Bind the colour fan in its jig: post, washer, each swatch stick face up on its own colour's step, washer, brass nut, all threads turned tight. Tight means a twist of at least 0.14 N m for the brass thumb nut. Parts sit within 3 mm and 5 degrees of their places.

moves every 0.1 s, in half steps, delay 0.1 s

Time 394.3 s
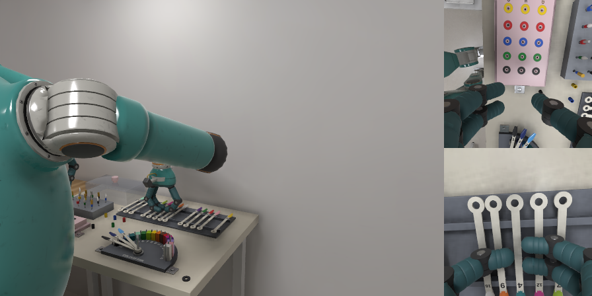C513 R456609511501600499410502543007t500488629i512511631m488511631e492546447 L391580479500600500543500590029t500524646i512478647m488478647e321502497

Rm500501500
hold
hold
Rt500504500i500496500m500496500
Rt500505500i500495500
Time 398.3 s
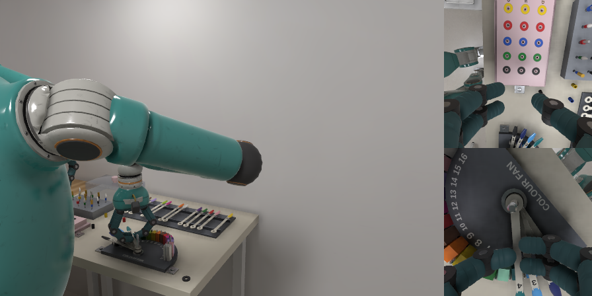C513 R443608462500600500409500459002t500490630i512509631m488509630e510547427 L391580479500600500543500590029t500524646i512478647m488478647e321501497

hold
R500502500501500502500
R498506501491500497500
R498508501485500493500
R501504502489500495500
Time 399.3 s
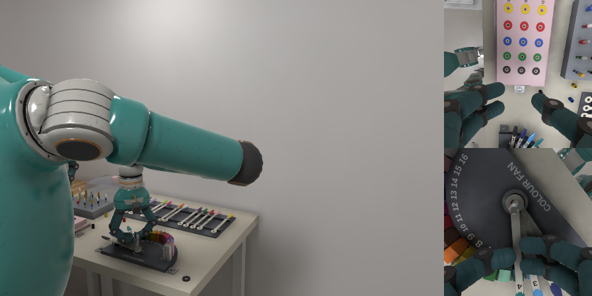C513 R444608462499600500409500459002t500490630i512509631m488509630e510547427 L391580479500600500543500590029t500524646i512478647m488478647e321501497

Rt500499500i500501500m500501500
Rt500497500i500502500m500502500
Rt500496500i500504500m500504500
hold
hold
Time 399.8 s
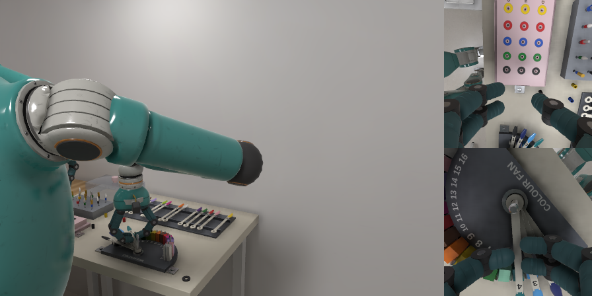C513 R444608462499600500409500459006t500487630i512511631m488511631e510547427 L391580479500600500543500590029t500524646i512478647m488478647e321501497

hold
R500496500499502498500
R500476500499508498500
R497456509502514499500t500502500i500499500
R488450542502528499500m500499500
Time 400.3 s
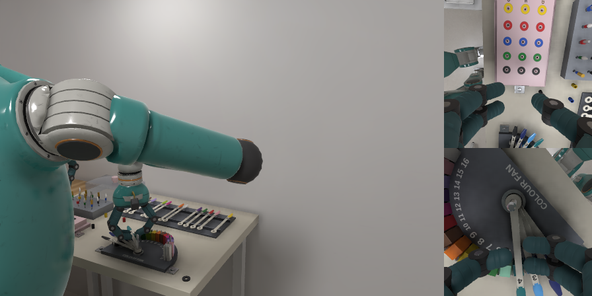C513 R444604462500600500407500463010t500486630i512513631m488513631e510546428 L391580479500600500543500590029t500524646i512478647m488478647e321501497

R476458577501542497500
R466478606499548496500
R462494621501546497500m500499500
R460502625501546497500
R461504626501546497500
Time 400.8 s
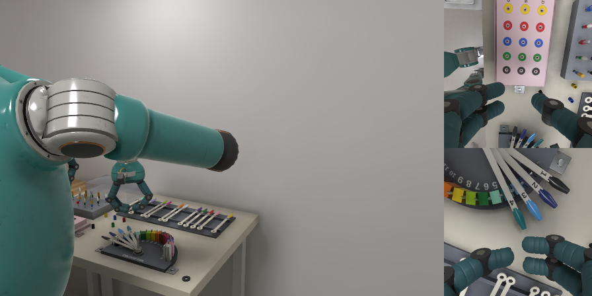C513 R436597487502600499400502500007t500487630i512512631m488512631e498544442 L391580479500600500543500590029t500524646i512478647m488478647e321501497

R459504628503546498500
R461504626503544498500
R467510610503540498500
R473518589503532498500
R485534552503518498500
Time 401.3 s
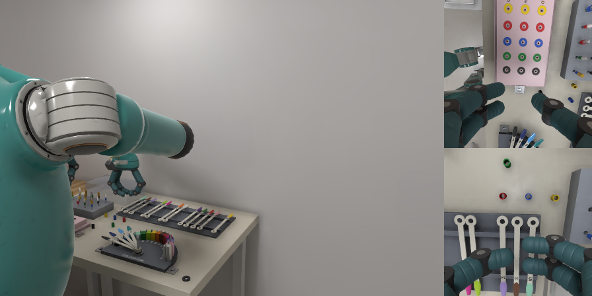C513 R426598516502600497407503537007t500487630i512512631m488512631e472541459 L391580479500600500543500590029t500524646i512478647m488478647e321501497

R496546522
R503540512
R507520514
R510504518
R510502518
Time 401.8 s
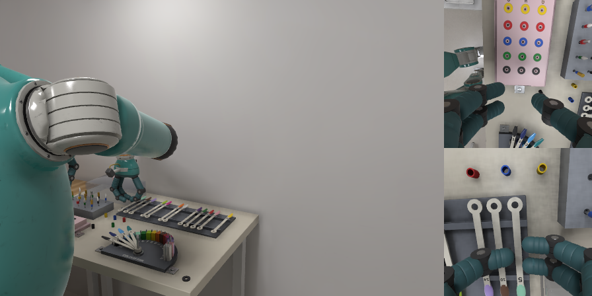C513 R425607524503600498410504544007t500487630i512512631m488511631e462543461 L391580479500600500543500590029t500524646i512478647m488478647e321501497

R503500508
R499500498
hold
hold
R499500498
hold
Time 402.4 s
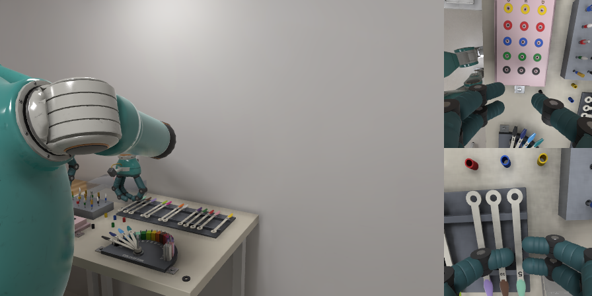C513 R426607526503600499410503544007t500487630i512512631m488511631e461542462 L391580479500600500543500590029t500524646i512478647m488478647e321501497

hold
R498504497
R495508493
R497512495
R499512498
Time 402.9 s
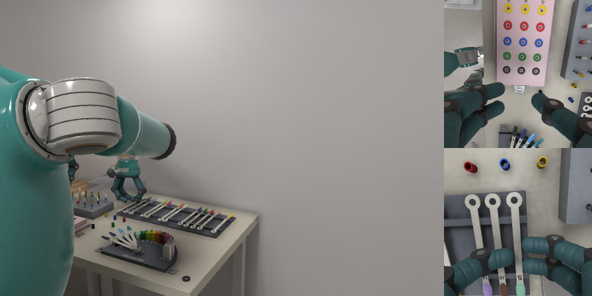C513 R425607525503600499410504544007t500487630i512512631m488511631e461543461 L391580479500600500543500590029t500524646i512478647m488478647e321501497

R499510498
R500510500
hold
hold
hold
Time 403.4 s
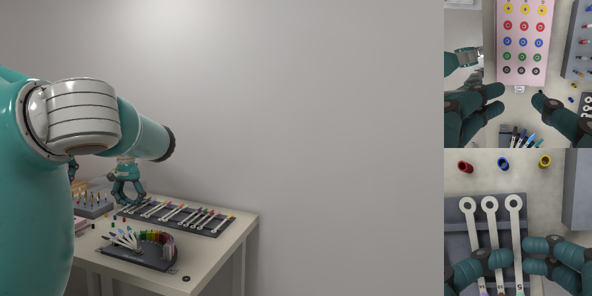C513 R425610525503600499410504544007t500487630i512512631m488511631e461544461 L391580479500600500543500590029t500524646i512478647m488478647e321501497

Rt500505500i500495500m500495500
hold
Rt500505500i500495500m500495500
Rt500501499i500499499m500499499
Rt500503497i500498498m500498498
Rt500504496i500497497m500497497
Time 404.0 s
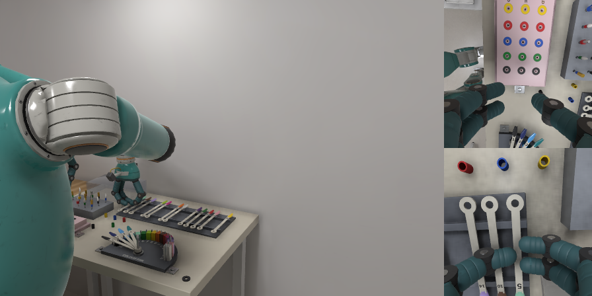C513 R425610525503600499410504544002t500490631i512509631m488509631e461544461 L391580479500600500543500590029t500524646i512478647m488478647e321501497

R500490500500498500500
R500472500500494500500m500496498
R503448491498488501500e528474502
R509430474499478503500e549468498
R518438449499472503500e575482482
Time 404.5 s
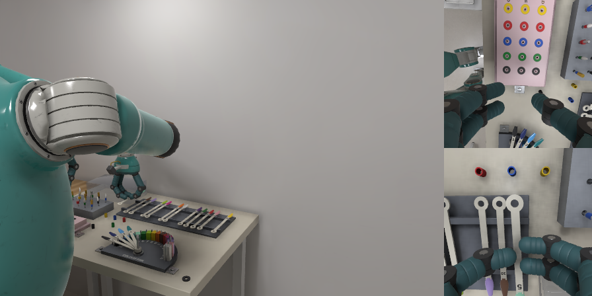C513 R426602523503600499407503538002t500490630i512509631m488509631e464542461 L391580479500600500543500590029t500524646i512478647m488478647e321501497

R528466418499470503500
R536494393498470501500
R541498382498468501500
R542500377497466502500
R541502372497466502500
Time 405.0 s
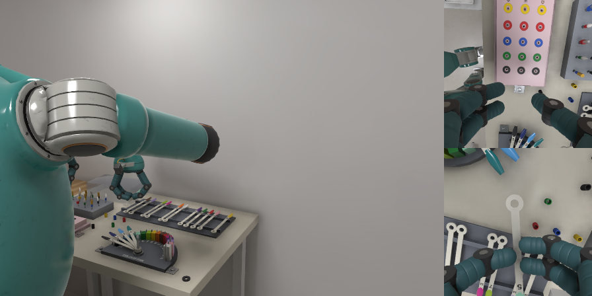C513 R433595501502600500401502513002t500490630i512509631m488509631e488542451 L391580479500600500543500590029t500524646i512478647m488478647e321501497

R541500372498468504500
R542500377498468504500
R536502390498472501500
R526508421498480501500
R514512454498488501500
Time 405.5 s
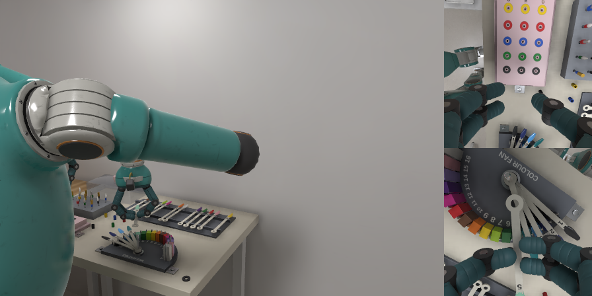C513 R445596466500600501402500481002t500490630i512509631m488509631e509542432 L391580479500600500543500590029t500524646i512478647m488478647e321501497

R506508481
R502504496497498499500
hold
R498500501
hold
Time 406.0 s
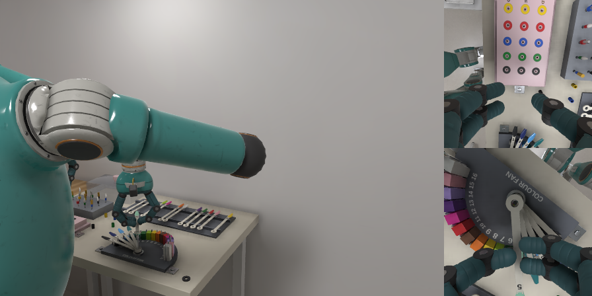C513 R446597463500600500403500477002t500490630i512509631m488509631e512543427 L391580479500600500543500590029t500524646i512478647m488478647e321501497

R500504500
R500510500
R500514500
R500518500500498500500
R500528500
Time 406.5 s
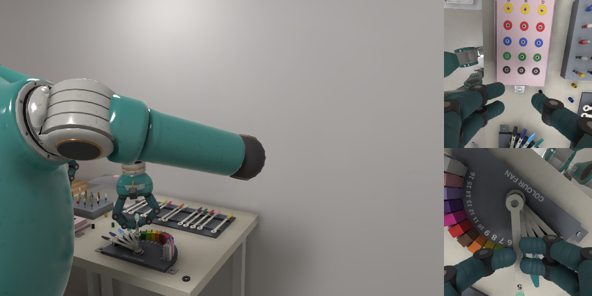C513 R446599463500600500403500477002t500490630i512509631m488509631e512544427 L391580479500600500543500590029t500524646i512478647m488478647e321501497

R499536498
R499534498
R500524500
hold
hold
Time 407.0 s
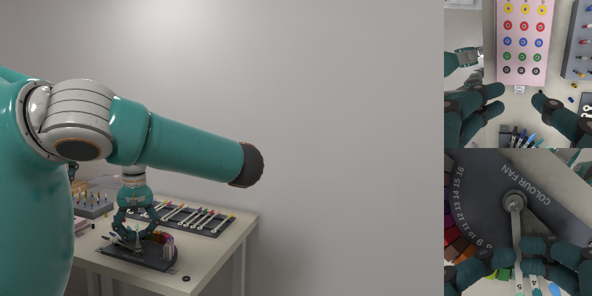C513 R446607463500600499403500477002t500490630i512509631m488509631e511547426 L391580479500600500543500590029t500524646i512478647m488478647e321501497

hold
R500500500t500503498i500498499m500497499
Rt500501500i500499500m500499500
Rt500499500i500501500m500501500
Rt500497500i500503500m500503500
Rt500496500i500504500m500504500
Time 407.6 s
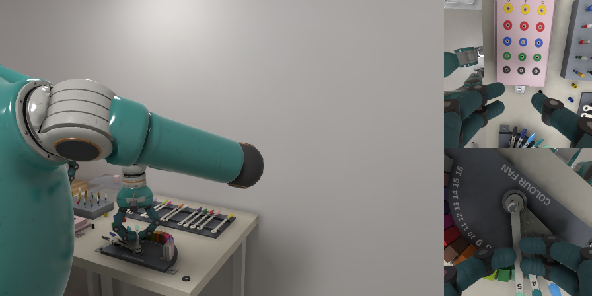C513 R446607463500600500403500477003t500489630i512509631m488509631e511548426 L391580479500600500543500590029t500524646i512478647m488478647e321501497

hold
hold
hold
R500492500501502502500
R501472502501508502500
R511454512500518500500t500502500i500499500m500499500
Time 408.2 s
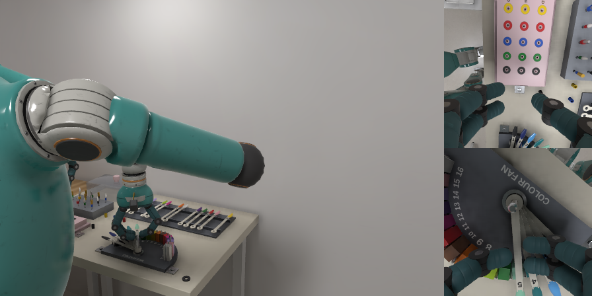C513 R446606462499600500402499478010t500486630i512513631m488513631e511547425 L391580479500600500543500590029t500524646i512478647m488478647e321501497

R536454541500532500500
R562468566500542500500
R579486584500544500500i500499500
R588498593500544500500
R590502596500544500500
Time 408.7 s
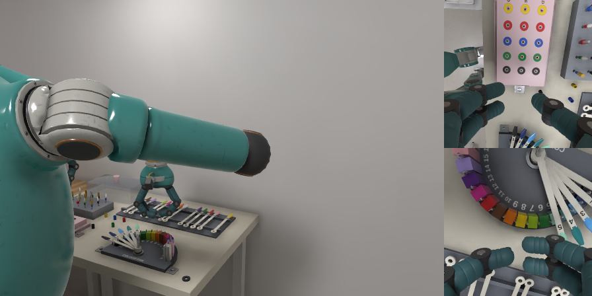C513 R460597478499600500401499511007t500487630i512512631m488512631e514541425 L391580479500600500543500590029t500524646i512478647m488478647e321501497

R585508592500542500500
R573520578502538499500
R555532559502530499500
R530542533
R512542514502504499500
